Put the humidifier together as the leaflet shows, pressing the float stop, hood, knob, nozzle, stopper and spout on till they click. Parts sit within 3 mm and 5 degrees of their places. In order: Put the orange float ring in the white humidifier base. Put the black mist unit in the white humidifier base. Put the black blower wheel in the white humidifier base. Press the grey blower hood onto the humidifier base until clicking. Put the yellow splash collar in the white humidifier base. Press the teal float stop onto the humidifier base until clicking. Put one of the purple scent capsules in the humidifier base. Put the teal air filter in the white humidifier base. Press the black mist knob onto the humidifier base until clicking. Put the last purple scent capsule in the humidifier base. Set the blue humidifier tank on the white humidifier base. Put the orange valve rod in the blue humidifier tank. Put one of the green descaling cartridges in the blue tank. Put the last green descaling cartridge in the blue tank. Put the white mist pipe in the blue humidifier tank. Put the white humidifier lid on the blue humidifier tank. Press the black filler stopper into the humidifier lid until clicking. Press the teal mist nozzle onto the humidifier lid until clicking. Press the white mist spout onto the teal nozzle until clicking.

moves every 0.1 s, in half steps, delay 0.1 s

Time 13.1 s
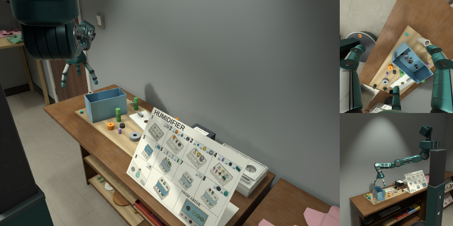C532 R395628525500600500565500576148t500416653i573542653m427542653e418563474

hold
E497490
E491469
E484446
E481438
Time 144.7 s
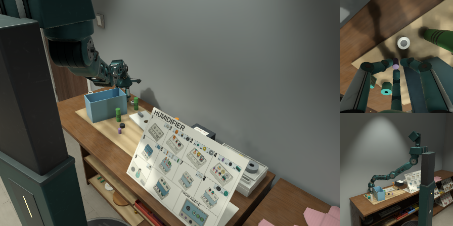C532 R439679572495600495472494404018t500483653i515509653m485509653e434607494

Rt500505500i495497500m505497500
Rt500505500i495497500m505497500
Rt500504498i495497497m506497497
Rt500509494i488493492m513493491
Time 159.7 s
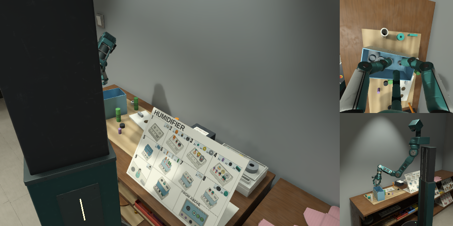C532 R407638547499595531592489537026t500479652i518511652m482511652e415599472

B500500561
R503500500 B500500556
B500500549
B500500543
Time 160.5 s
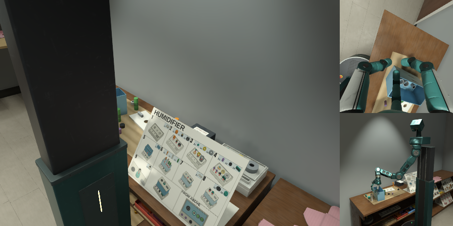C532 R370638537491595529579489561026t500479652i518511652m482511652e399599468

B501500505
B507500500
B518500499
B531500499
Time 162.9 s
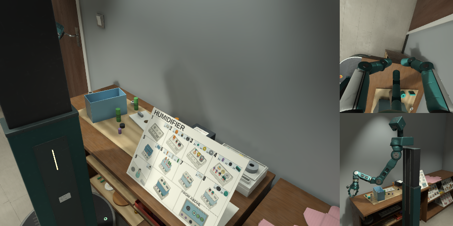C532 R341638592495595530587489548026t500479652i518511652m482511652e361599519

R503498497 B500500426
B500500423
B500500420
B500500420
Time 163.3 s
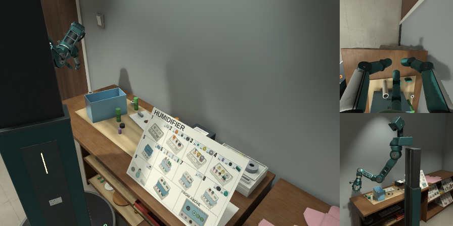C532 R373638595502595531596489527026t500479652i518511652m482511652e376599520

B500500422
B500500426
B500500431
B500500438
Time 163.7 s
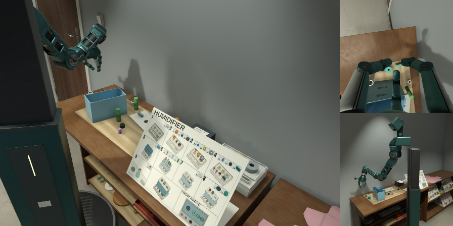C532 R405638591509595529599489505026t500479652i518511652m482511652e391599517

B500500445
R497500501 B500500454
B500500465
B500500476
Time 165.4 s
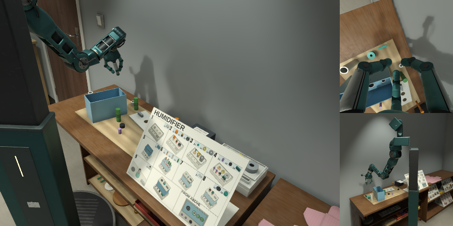C532 R429638583515595527598489486026t500479652i518511652m482511652e400599513

E400500
E435500
hold
hold
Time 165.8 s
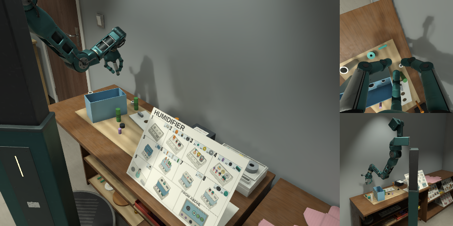C532 R429638583515595527598489486026t500479652i518511652m482511652e400599513

hold
hold
hold
hold
R493512504499506503500t500498500i501501500m499501500
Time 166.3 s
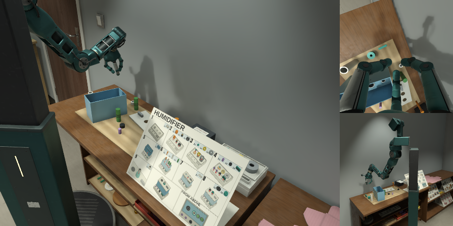C532 R429638583515595527598489486026t500479652i518511652m482511652e400599513

R486528508497516506500
R481548511494532513500
R479562512489548518500
R479572512488558519500
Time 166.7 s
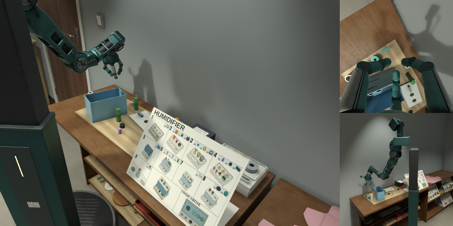C532 R425647585511597519593496465028t500477652i519511652m481511652e398600513

R480578514487560517500
R479586512489552513500
R479588512491540508500
R486576508495524503500
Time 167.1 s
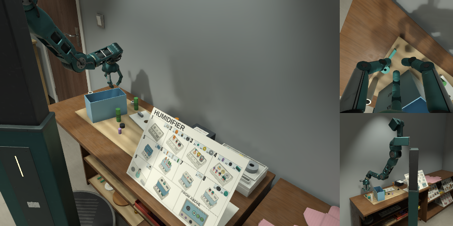C532 R421666587506600506574500432029t500477652i519511652m481511652e396600515

R494554506
R498530501
R500512500
R500504500
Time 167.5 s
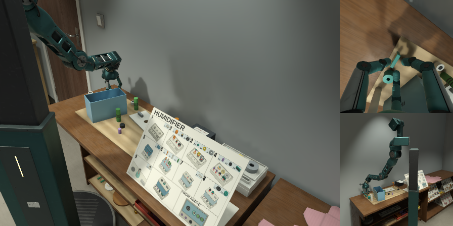C532 R420673587506600506571499430029t500477652i519511652m481511652e397599517

hold
hold
hold
R501508497
R502516496
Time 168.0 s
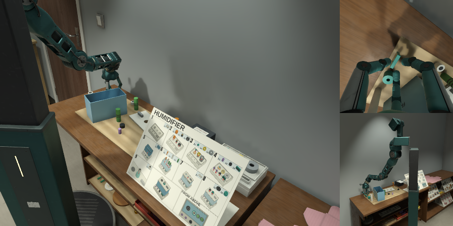C532 R420674587507600506571500430029t500477652i519511652m481511652e397599517

R502520499
R500520500
R500516500500498500500
R500512500
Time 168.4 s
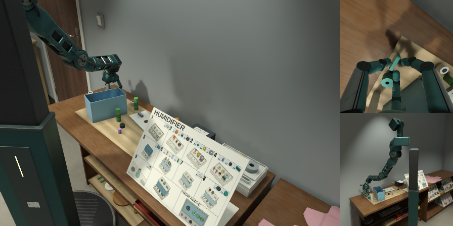C532 R420678587506600506571500430029t500477652i519511652m481511652e398597518

hold
R500502500
hold
hold
Rt500505502i496498501m504498501
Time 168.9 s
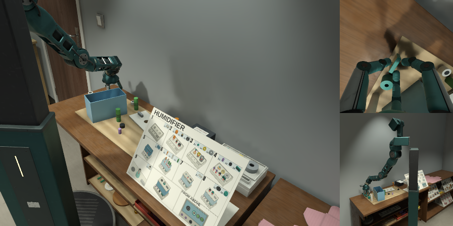C532 R420679587506600506572500430029t500477652i519511652m481511652e398597519

hold
Rt500505501i496497500m505497500
Rt500508499i497498499
Rt500509498
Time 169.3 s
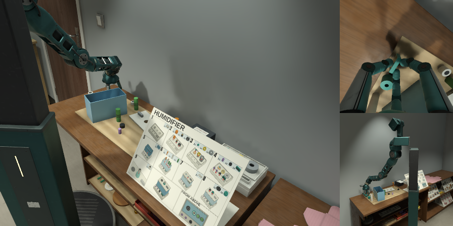C532 R420679587506600506572500430018t500484654i515509653m485509653e398597519

Rt500509499i498499500
Rt500509498i497498500m502499499
Rt500511496i495497499m504498498
Rt500514494i494496499m505497498
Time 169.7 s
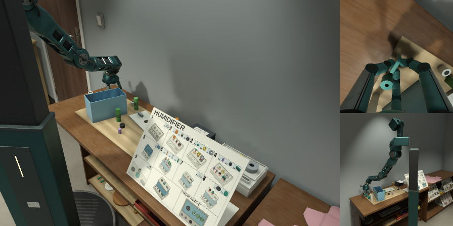C532 R420679587506600506572500430016t500487655i515509653m485509653e398597519

Rt500516491i493496497m506496497
Rt500517491i492496496m507496497
Ri493496497m508495496
R500498500
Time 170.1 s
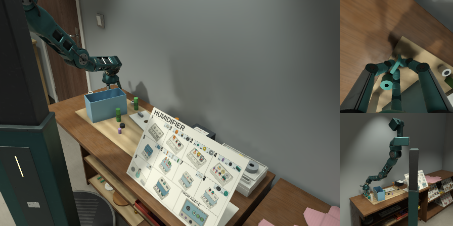C532 R420679587506600506572500430015t500487654i515509654m485509653e398597519

R498482501
R497462499
R494440494500502500500
R491424489499504503500
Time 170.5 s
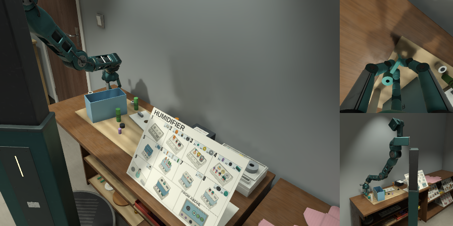C532 R420672587506600506571500430015t500487654i515509654m485509653e396600515

R487412485499508503500
R485406481498514504500
R479404480496518505500
R479404480496520505500
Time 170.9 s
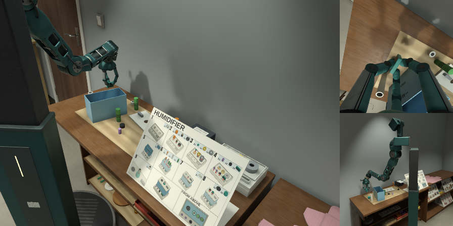C532 R416652583504600505565501424015t500487654i515509654m485509653e392603510

R480406477496520505500
R480406477494520506500
R478410478494520506500
R479418480496518505500
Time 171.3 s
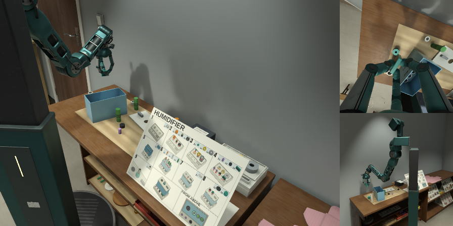C532 R412632578501600502553501415015t500487654i515509654m485509653e392604510

R483436482497514502500
R485456486497508502500
R491478492
hold
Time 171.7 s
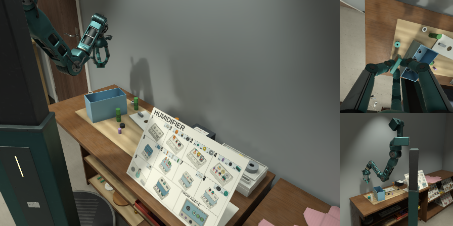C532 R408622575500600500547500412015t500487654i515509654m485509653e392603512

hold
hold
R500494500
R500482500e500482500
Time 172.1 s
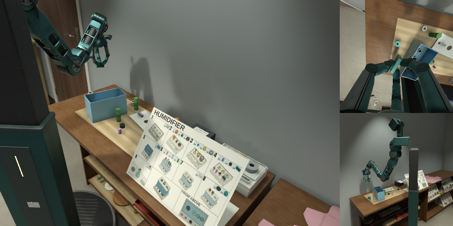C532 R409621575500600500547500412015t500487654i515509654m485509653e392603512

R500466500e499464498
R500458500e499456498
R500464500e499462498
R500474500e499474498
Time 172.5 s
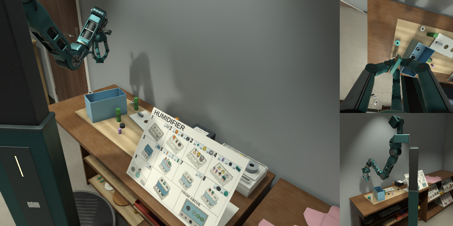C532 R409613575500600500547500412015t500487654i515509654m485509653e392595512

hold
hold
hold
hold
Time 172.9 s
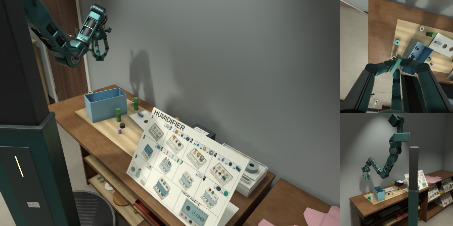C532 R409612575500600500547500412015t500487654i515509654m485509653e392593512

hold
B500500501
B500500508
R500500500 B500500519
B500500532
B500500543
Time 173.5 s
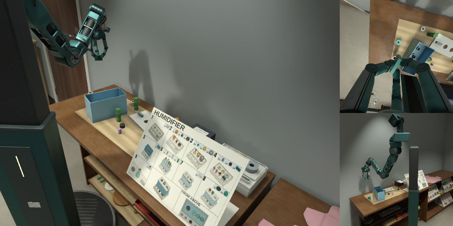C532 R404612576500600500550500413015t500487654i515509654m485509653e389593513

R496500500 B500500552
B500500560
B500500567
B500500573
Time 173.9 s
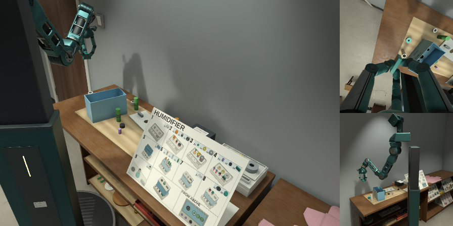C532 R384612579500600500563500423015t500487654i515509654m485509653e378593515

B500500577
R498500500 B500500579
B500500579
B500500578
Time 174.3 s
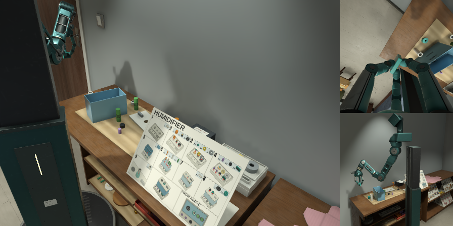C532 R355612579500600500579500439015t500487654i515509654m485509653e364593515

B500500575
B500500571
B500500564
B500500556
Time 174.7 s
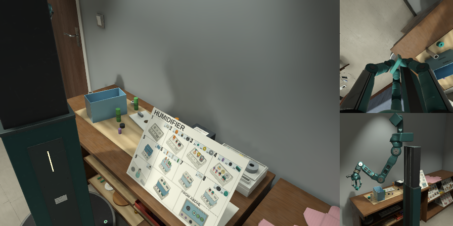C532 R328612572500600500591500458015t500487654i515509654m485509653e351593512

R502500500 B500500547
B500500537
B500500526
R502500500 B500500514
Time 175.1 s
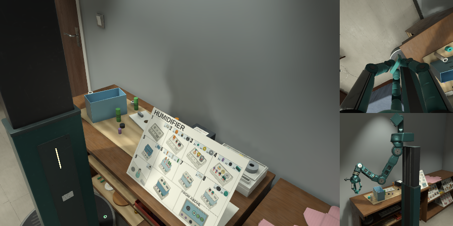C532 R313612565500600500595500470015t500487654i515509654m485509653e345593509

R504500501 B498500504
B490500500
B479500500
B467500500
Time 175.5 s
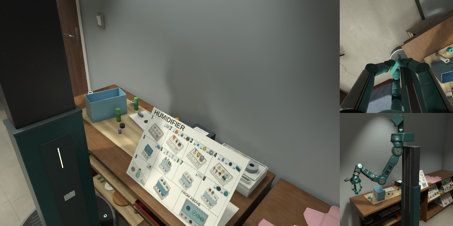C532 R313613563500600499596499472015t500487654i515509654m485509653e348593506

B457500500
B448500500
B441500500
B437500500
